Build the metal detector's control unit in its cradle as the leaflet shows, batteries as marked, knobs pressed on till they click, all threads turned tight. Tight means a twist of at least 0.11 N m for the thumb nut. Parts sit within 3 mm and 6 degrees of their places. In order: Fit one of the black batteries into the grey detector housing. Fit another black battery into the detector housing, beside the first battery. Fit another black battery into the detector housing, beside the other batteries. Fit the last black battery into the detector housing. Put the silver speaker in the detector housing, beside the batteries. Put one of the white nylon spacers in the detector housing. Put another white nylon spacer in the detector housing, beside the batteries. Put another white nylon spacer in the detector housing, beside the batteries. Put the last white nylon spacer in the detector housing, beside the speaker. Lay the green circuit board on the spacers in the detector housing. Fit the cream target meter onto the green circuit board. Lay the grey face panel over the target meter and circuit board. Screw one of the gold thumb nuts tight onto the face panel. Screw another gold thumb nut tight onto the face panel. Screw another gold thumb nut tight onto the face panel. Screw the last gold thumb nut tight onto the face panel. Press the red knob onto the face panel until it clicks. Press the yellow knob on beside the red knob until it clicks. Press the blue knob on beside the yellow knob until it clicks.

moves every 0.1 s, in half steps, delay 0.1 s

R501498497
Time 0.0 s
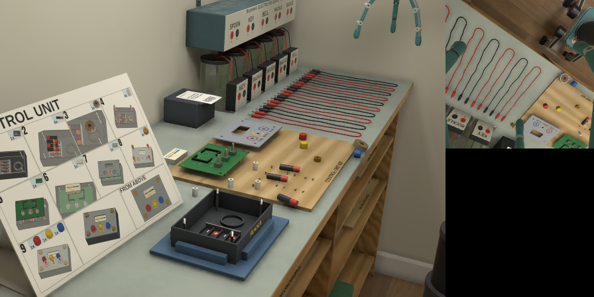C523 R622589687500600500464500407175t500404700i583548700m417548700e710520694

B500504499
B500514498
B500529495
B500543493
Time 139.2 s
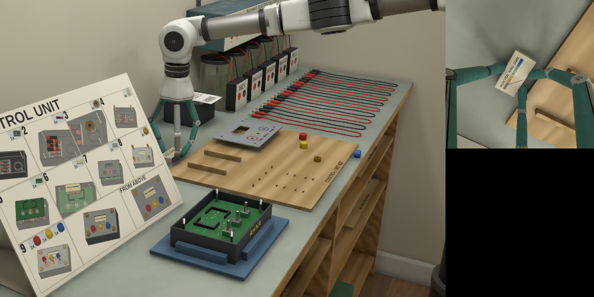C523 R477653609500600500591500458032t500469699i512513697m487513697e564559601

hold
R504484494
R505460488
R513440462
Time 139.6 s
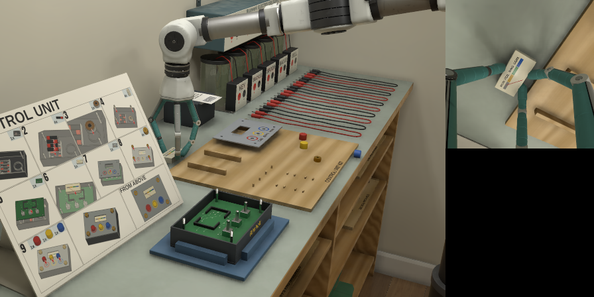C523 R477653608500600500591500458031t500469699i512513697m487513697e564559601

R523432421
R535438382i494488497m506489497
R540446357
R546456345
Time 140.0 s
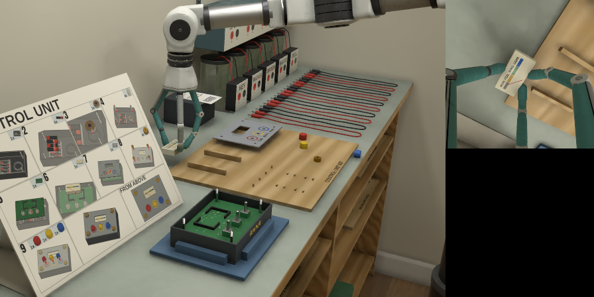C523 R479644599499600501591501458031t500469699i512513697m487513697e568557609

R547464343
R547468340
R547472340i495487496m505489497
R547478338
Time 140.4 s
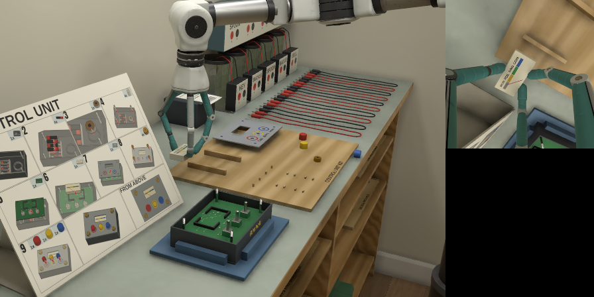C523 R486638574499600501591501458031t500469699i512513698m487512697e568556610

R547482340
R546488338
R546490338
R545494339
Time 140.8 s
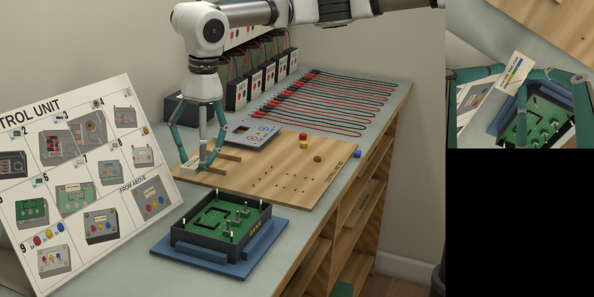C523 R494635549499600501591501458031t500469699i512512697m487512697e564556603

R546498341499502498500e471518416
R540502357e475518419
R534504385e481516431
R523502421i496487497m504488497e487510453
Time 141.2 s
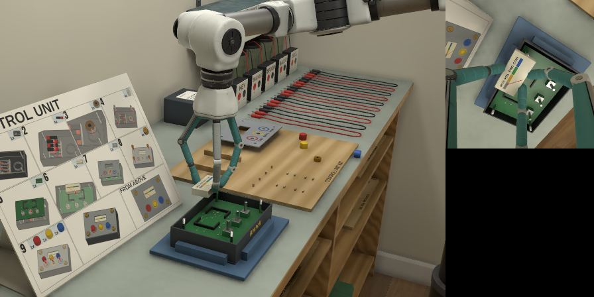C523 R501635521500600501591500457031t500469699i512512697m487512697e559559587

R513502455
R508500480
hold
hold
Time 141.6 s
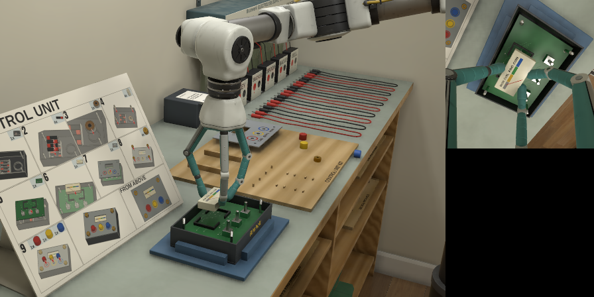C523 R503635514500600501590500457031t500469699i512512697m487512697e558560584

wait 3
R499498498
R497500499
hold
Ri497487497m503488497
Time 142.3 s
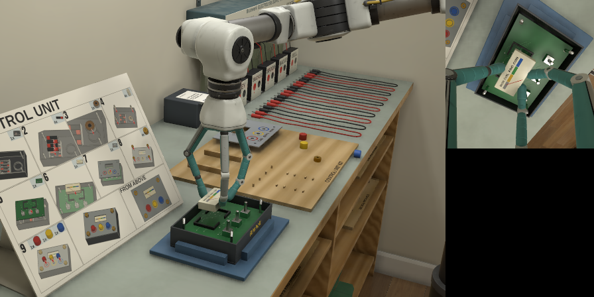C523 R503635514500600500590500457031t500469699i512512697m487512697e558560584

hold
R501498497501500502500
hold
R502500499
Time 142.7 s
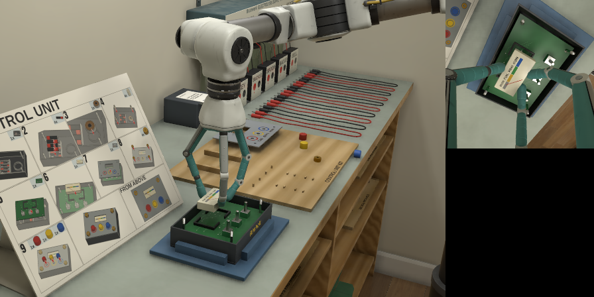C523 R503636514500600500590500457031t500468699i512512697m487512697e558560584

R500512500503498501500
R500524500
R499532498
R499532498503498501500
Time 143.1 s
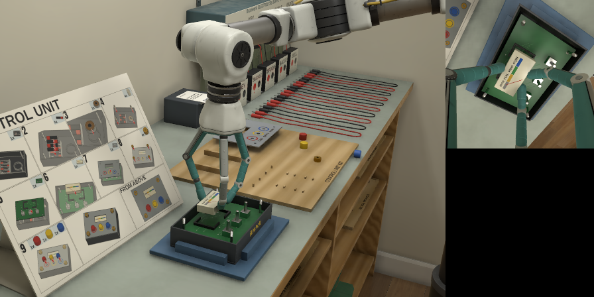C523 R503638514500600501591501458031t500468699i512512697m487512697e558560583

R501522497
Ri498487498
hold
hold
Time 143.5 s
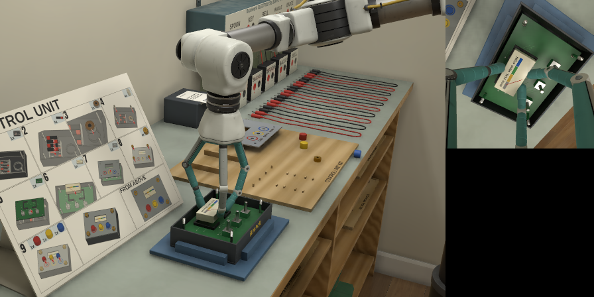C523 R503642514499600502591501459031t500468699i513512698m487512697e558562583

Ri492491496m507492497
hold
R501500497
R501504497
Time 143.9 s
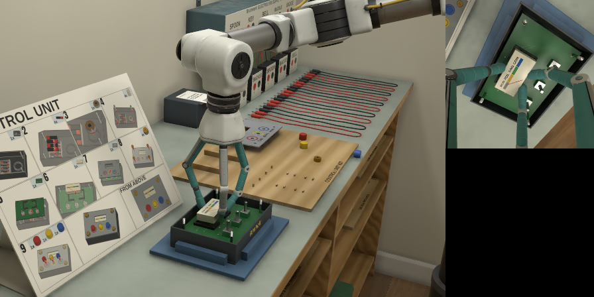C523 R503642514499600502591502459031t500469699i512513697m488513697e558562583

R501508497
R501510497
R502510499
R502510499
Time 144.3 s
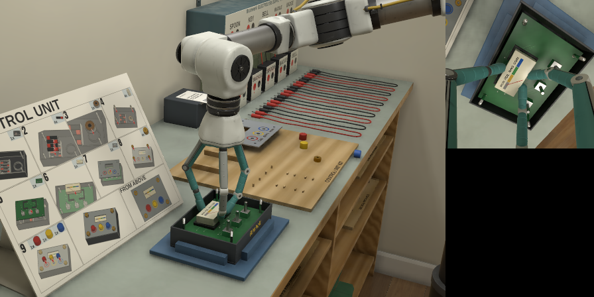C523 R503643514499600502591501459031t500469699i512513697m488513697e558563582

R502508499
hold
R501498497i496490498
hold
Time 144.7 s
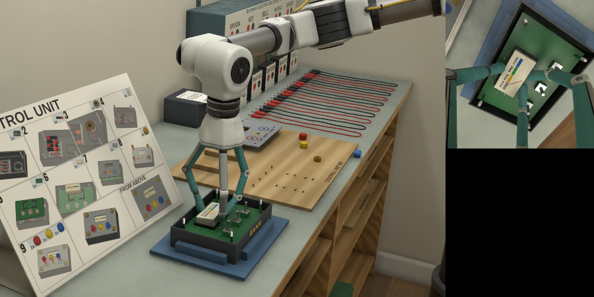C523 R503644514499600502591501459030t500469699i510513696m489512696e559563582

Rm504490498
Ri495490497m505491497
hold
hold
R502482499
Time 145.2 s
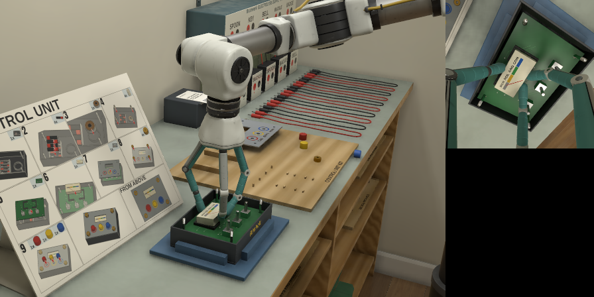C523 R503644514499600502591501459029t500469699i510513696m490513696e559563582

R502464499
R499450498
R501450497
R501464497
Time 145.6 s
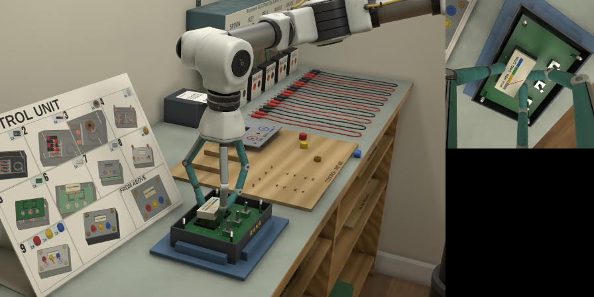C523 R503640514499600502591502459029t500469699i510513696m490513696e558561583

hold
hold
R501496497
hold
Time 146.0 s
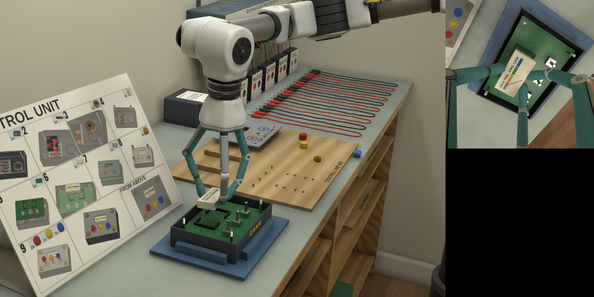C523 R503635514499600502591502459029t500469699i510513696m490513696e558559583

hold
R501512497502502499500
R501526497504502498500
R503536496504502500500
R502534495
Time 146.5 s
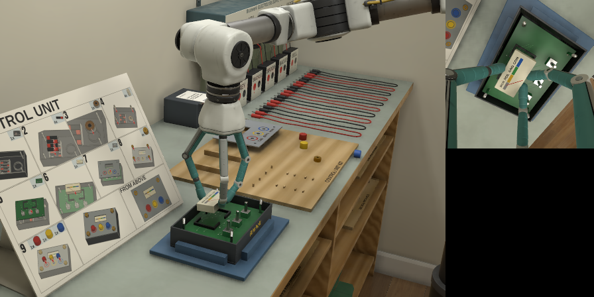C523 R503638514500600503591501458029t500469699i510513696m490513696e558560583

R503522496
R501512497
hold
hold
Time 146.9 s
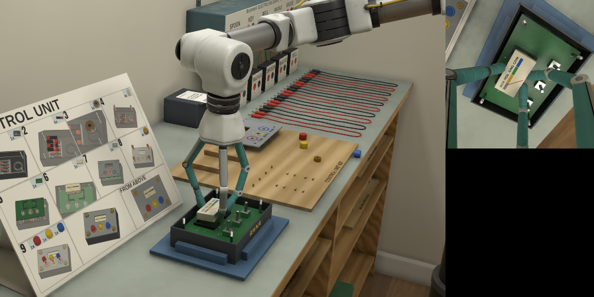C523 R503642514499600504591502458029t500469699i510513696m490513696e558562581

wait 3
R501502497
R501506497
R501510497
R504512498
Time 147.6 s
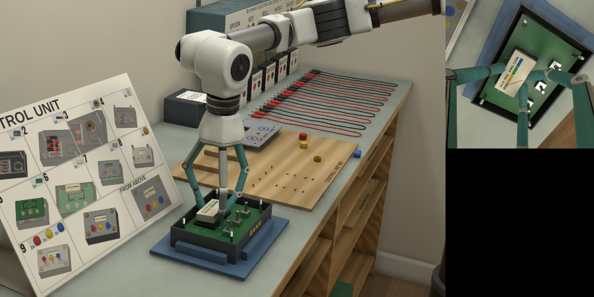C523 R503642514499600504591502458029t500469699i510513696m490513696e558562581

R504512498
R502508499
R501504497
hold
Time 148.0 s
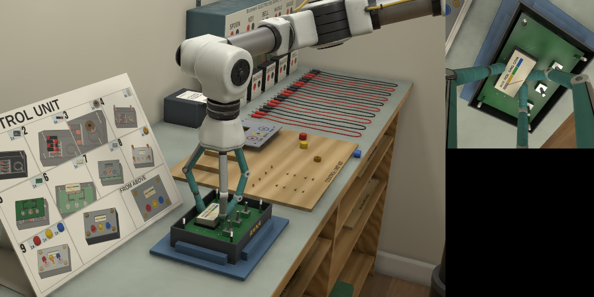C523 R503644514499600504591502458029t500469699i510513696m490513696e558563581

R501500497
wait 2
Rt500515497i496492498m503493499
Rt500508499i505497501m495497501
Rt500501500i514502503m485503503
Rt500498500i517504503m482504503
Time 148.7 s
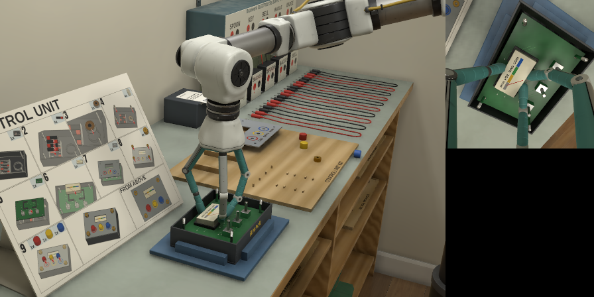C523 R503644514499600504591502458030t500469699i511513697m490513696e558563581

R501500497i518504502m480505503
Rt500499500i514503502m483503503
Ri510502501m485503503
Ri501500500m486503503
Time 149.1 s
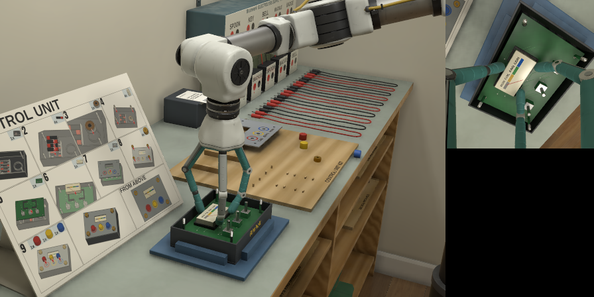C523 R503644514499600504591502458051t500467699i530517699m476515697e558563581

Ri496499499m488504503
Rt500501500i495499500m489504503
R501490497m490504503
R501462497m491504503
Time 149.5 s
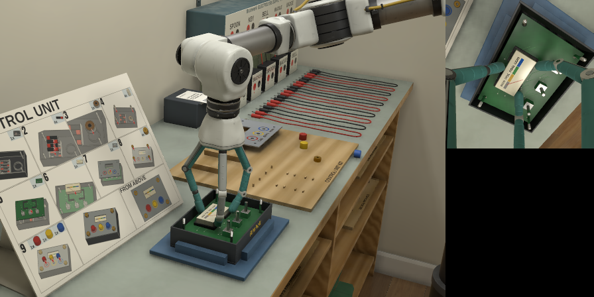C523 R503644514499600503591502458054t500467699i530517699m470515699e558563581

R508440521t500493500i505503500m487508502
R518426563t500487500i510506500m495505499
R530434610t500484500i514508500m495505498
R538452647499500498500t500484500i515509500m493506498
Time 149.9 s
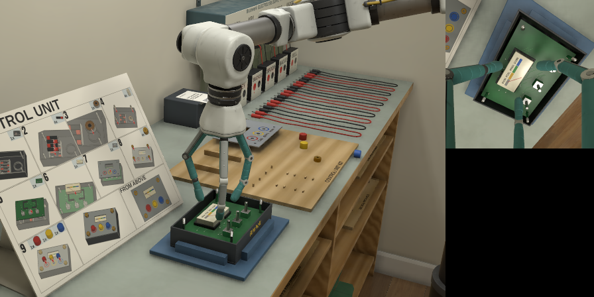C523 R504637517499600504591502458072t500460699i534519700m458523701e558559585

R543470662t500484500i515509500m489507499
R544484668t500487500i512507500m490506500
R547490669499500498500m494504500
R546494667
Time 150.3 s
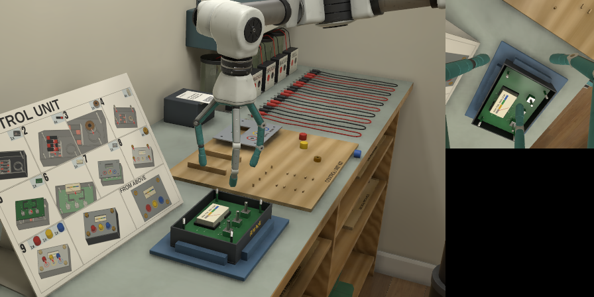C523 R510631542499600503591502458109t500439699i553530700m447530700e567556608

R546496667499500498500
R543500666498500496500
R544504668
R544506668
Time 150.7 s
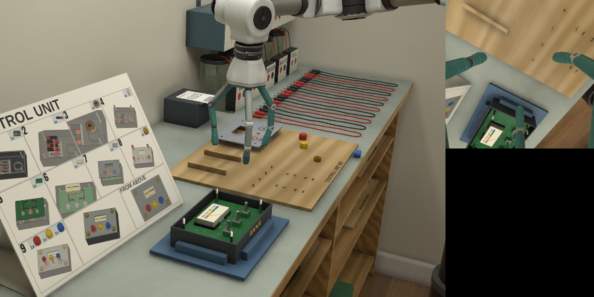C523 R517630570500600502591501458114t500436699i555532700m445532700e583555628

R544510668499500498500
R544512668
R543514666
R543518666
